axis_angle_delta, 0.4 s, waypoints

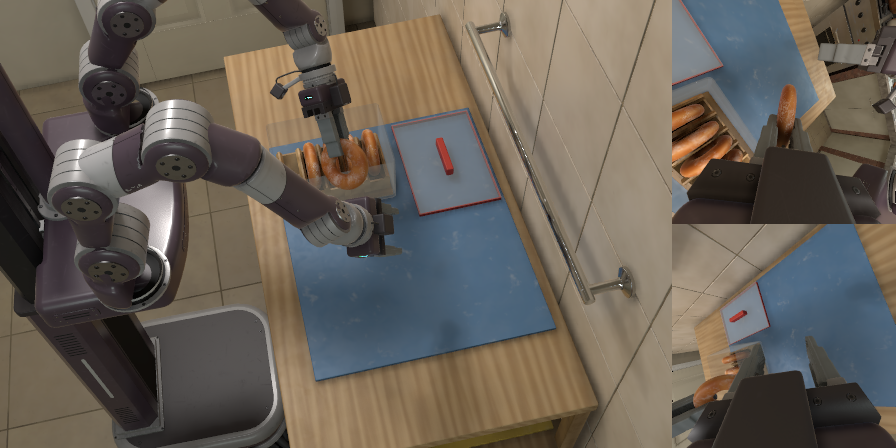R 506 -162 203, 51 33 -79, -11 -89 -45, 60. L 449 28 223, 10 -69 -71, -59 -62 51, 21. Base. Camera 365 -935 1392, 3 56 -83, 98 -17 -8

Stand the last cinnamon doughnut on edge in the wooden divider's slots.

right position: 2.1 -3.8 -0.6; rotation: -0.95 0.14 0.27 12.6
left position: -4.1 4.7 -0.1; rotation: 0.36 -0.44 -0.82 24.2; gripper: 1.9
base: 0.1 0.0 -0.1
